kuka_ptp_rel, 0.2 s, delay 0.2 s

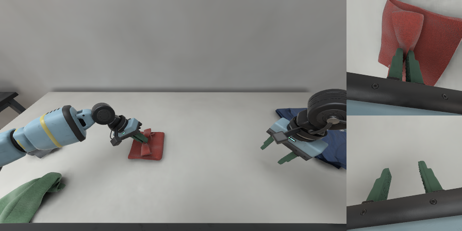R joints 120 76 -95 128 -90 88 -69, 386 -347 934, 0 1 -100, 86 51 1, 50. L joints 93 48 -80 102 97 -60 44, 492 136 848, -1 -56 -83, 3 83 -56, 7. Torso joints 412. Base. Head 0 46. Camera 192 0 1320, 70 0 -72, 0 -100 0

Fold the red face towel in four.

L: PTP_REL {A1 -0.23, A2 0.05, A3 -0.02, A4 -0.29, A5 0.06, A6 0.10, A7 -0.45}
L: GRIP(5.2)
